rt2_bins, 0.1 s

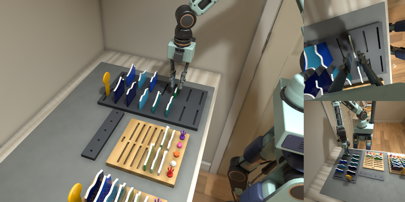R 461 -99 93, 0 0 -100, -100 -1 0, 22. Base. Camera 308 710 688, 23 -72 -65, -94 -34 4

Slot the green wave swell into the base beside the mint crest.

0 129 128 124 128 128 128 214 128 128 128
